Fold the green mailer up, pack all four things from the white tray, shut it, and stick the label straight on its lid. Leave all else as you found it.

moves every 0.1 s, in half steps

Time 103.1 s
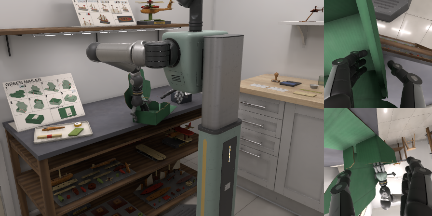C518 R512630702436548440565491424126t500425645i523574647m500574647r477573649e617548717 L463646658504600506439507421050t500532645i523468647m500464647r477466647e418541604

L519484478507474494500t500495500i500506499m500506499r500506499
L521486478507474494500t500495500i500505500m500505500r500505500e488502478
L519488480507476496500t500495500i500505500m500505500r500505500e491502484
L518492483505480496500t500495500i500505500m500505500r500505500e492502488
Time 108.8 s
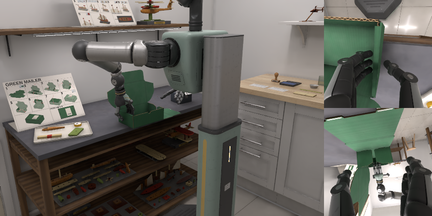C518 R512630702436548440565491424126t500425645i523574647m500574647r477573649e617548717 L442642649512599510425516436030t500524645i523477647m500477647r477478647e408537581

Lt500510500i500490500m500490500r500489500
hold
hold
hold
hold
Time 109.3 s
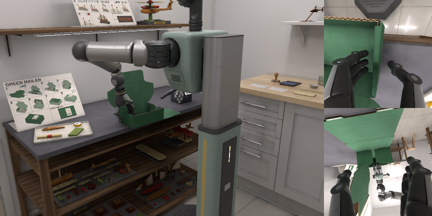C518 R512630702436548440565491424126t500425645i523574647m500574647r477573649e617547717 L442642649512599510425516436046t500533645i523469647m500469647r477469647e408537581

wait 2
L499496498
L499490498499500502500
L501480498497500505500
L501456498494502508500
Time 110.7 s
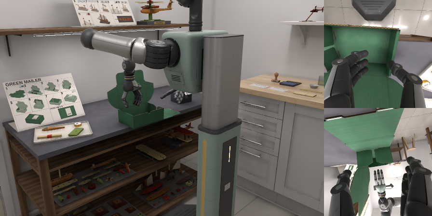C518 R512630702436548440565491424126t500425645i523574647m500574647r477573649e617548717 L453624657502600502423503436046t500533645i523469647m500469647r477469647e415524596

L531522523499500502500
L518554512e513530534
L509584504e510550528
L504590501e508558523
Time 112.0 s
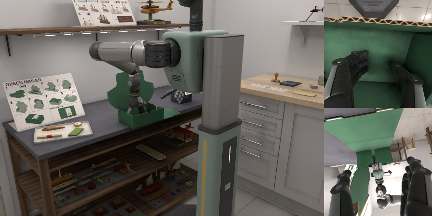C518 R512630702436548440565491424126t500425645i523574647m500574647r477573649e617548718 L457650660501600501423501436046t500533644i523469646m500469646r477469646e420540608

R501496498499502496500t500502500i500498500m500498500r500499498 Lt500500501
R512492497491514484500t500506500i500495500m500495500r500496498
R524486496481526470500t500509500i500492500m500492500r500492498
R528484495478532465500t500511500i500490500m500490500r500492498
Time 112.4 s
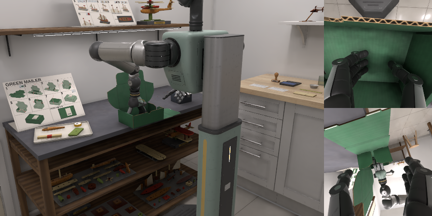C518 R515628702436552443555478419121t500430645i523569647m500569647r477568648e621546716 L457650660501600501423501436046t500533644i523469646m500469646r477469646e420540608

R526488495477532463500t500510500i500489500m500489500r500492499
R524490496476532465500t500508500i500489500m500489500r500491499
R521494494476532465500t500506500i500489500m500489500r500490500
R517496493476532465500t500506500i500496500m500496500r500496500
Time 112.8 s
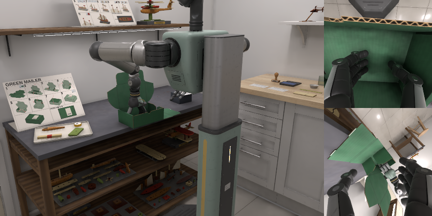C518 R520627701438559449524452416098t500440645i523556647m500556647r477557647e627544712 L457650660501600501423501436046t500533644i523469646m500469646r477469646e420540608

R515498494474536464500t500506500i500496500m500496500r500496500 Lt500500502i500499501
R512502492469540461500t500497500i500499500m500500499r500499500
R510506491468546457500t500501501i500496500m500497500r500496500
R509510489468548457500t500499500i500499500m500499500r500499500
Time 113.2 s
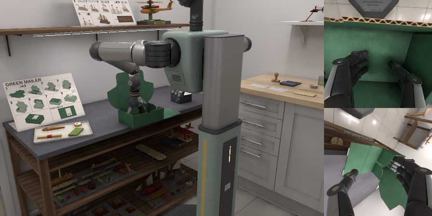C518 R523628700442566453482433428094t500441646i523552647m500553647r477554647e629544710 L457650660500600500423500436046t500532645i523469647m500469647r477469646e420540608

R510514491468546459500t500505499m500499500r500498500 Lt500501501
R507518494475538468500t500504499i500499500m500498500
R506524498482528478500t500508500i500497500m500496500r500497500
R514540506482514496500t500502500i500500499m500500499r500499500
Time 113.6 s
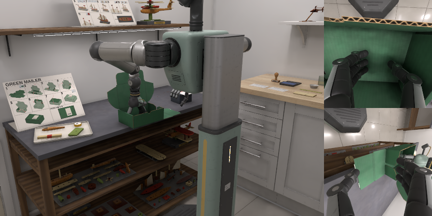C518 R526632699446571456447430452087t500446645i523551647m500550647r477552647e629544711 L457650660500600500423500436046t500532645i523469647m500469647r477469646e421540609

R519552516479504514500t500503500i500499500m500499500r500499500
R521556517476500525500t500499500i500502500m500502500r500501500e482518511
R518550514475500532500
R496530495481500528500i500501500 Li500499500
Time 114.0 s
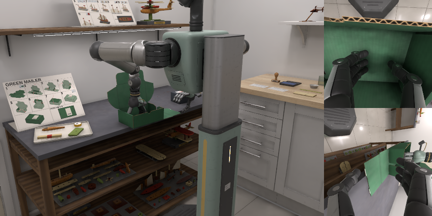C518 R530643703435552445459415467086t500447645i523551647m500551647r477551647e625549712 L457650660500600500423500436046t500532645i523469647m500469647r477469646e421540608

R474512472486500518500 Lt500501500
R459496465494500510500
R460488467502502501500
R468464474519502486500 Lt500501501
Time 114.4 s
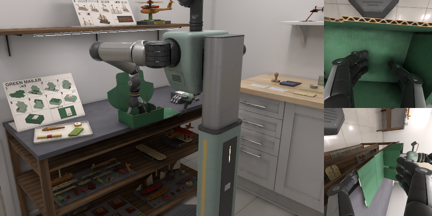C518 R523644696431544443467410472087t500447645i523551647m500551647r477551647e622552714 L457650660500600500423501436046t500533645i523469646m500469647r477469646e420540608

R474434480532502475500
R472416483525500479500t500500499
R462412483512500491500
R441412481
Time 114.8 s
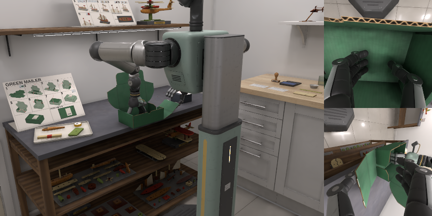C518 R516628693437561452455421458087t500446645i523551647m500551647r477552647e627545712 L457650660500600501423501436046t500533645i523469646m500469647r477469646e420540608

R421416476501500498500 Lt500502501
R406432466503498495500e430486540
R397452458505500495500t500502500e405488549
R402472454507500494500e398492544
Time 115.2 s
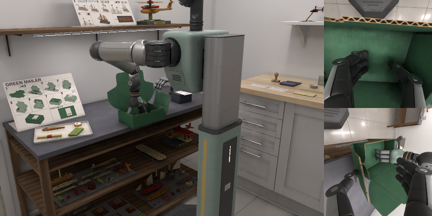C518 R497613686439565454452424456088t500446644i523551647m500551647r477552647e612543720 L457650660500600500423501436046t500533645i523469646m500469647r477469646e421540608

R418490456507500494500i500498500m500498500r500499500
R436502462505500495500t500503501i500499500m500499500r500499500
R456510468503500497500t500506501i500498500m500497500r500498500
R489506489t500507501i500498500r500498500
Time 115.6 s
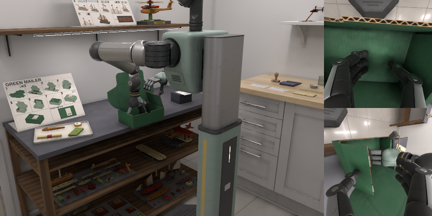C518 R482614678442569456449428453085t500447645i523550647m500550647r477551647e595543725 L457650660500600500423501436046t500533645i523469646m500469647r477469646e421540609

R521496515499500502500t500507500i500497500m500497500r500497500 Li500498500
R553490544497500505500t500508500i500497500m500497500r500497500
R577490562495500505500t500507500i500497500m500497500r500497500 Li500498501
R590494573495500505500t500504500
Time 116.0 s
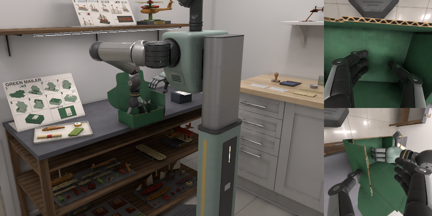C518 R493612686441567455451426454075t500454645i523548647m500547647r477548647e608543722 L457650660500600500423500436046t500533645i523468646m500469646r477469646e421540609

R596502579495500505500t500503500i500498500m500498500r500498500
R593514576t500503500i500497500m500497500r500497500
R586528572t500505500i500496500m500496500r500496500
R576550564t500507500i500494500m500494500r500494500
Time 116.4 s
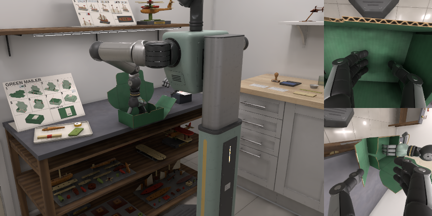C518 R513615704439564454453423456069t500457645i523545647m500544647r477545647e626542713 L457650660500600501423501436047t500533645i523469647m500469647r477469646e420540608

R567566556t500501500i500498500m500498500r500498500
R542546532t500503500i500496500m500496500r500496500
R513514509t500502500i500495500m500495500r500495500
hold
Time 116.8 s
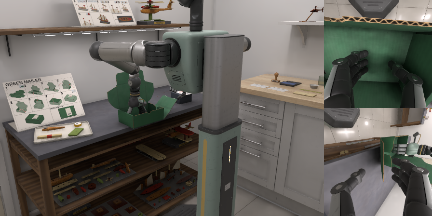C518 R523624712439564454453423456061t500461645i523540647m500540647r477541647e628544711 L457650660501600500423501436047t500533645i523469647m500469647r477469646e420540608

Rt500502500i500495500m500496500r500495500
Rt500505500i500498500m500498500r500498500
Rt500501500
Ri500499500r500499500
R495498497
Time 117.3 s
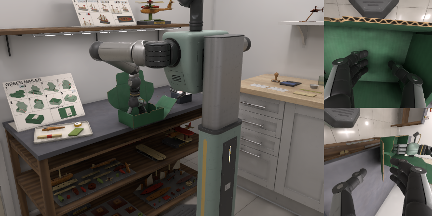C518 R523624712439564454453424456055t500463645i523536647m500536647r477537647e628544711 L457650660501600501423501436047t500533645i523469647m500469647r477469646e420540608

Li500499500
hold
hold
R514548506t500504500i500496500m500496500r500496500e488504509
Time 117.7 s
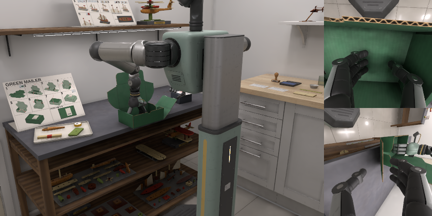C518 R522624712439564454453424456056t500463645i523536647m500536647r477536647e628544711 L457650660500600500423501436047t500533645i523469647m500469647r477469646e420540608

R526592514t500501500i500499500m500499500r500499500e478514512
R519586509t500505499i500497499m500497499r500497499e475516515 Lt500501502
R501560496500502500500t500502500i500498500m500498500r500498500
R473538478t500505500i500495500m500495500r500495500
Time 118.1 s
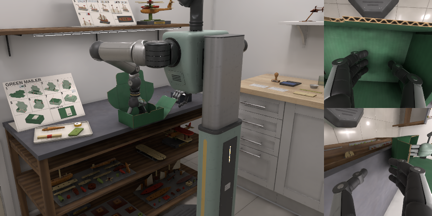C518 R526641713439564454453423456050t500466645i523533646m500533646r477533646e623547714 L457650660500600500424500436046t500533645i523469647m500469647r477469646e420540608

R454520461t500501500i500500501m500500501r500499500
R437498451497500505500t500505500i500498500m500498500r500498500 Li500501500
R429482445494500508500t500499500i500501500 Li500501500
R427466443494500508500t500499500i500499500m500499500 Lt500502501
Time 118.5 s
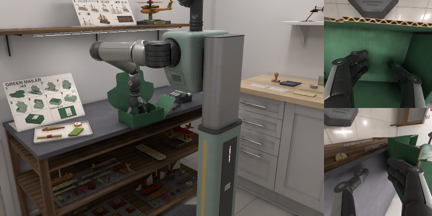C518 R513642704437561452455421458045t500469645i523531647m500531647r477531647e617550717 L457650660500600500423500436046t500532645i523468647m500469647r477469646e421540609

R427456443494500508500
R434456449t500499500
R444460453e469494515 Lt500502500
R454470461502500499500t500501500i500499500m500499500r500499500e470496512
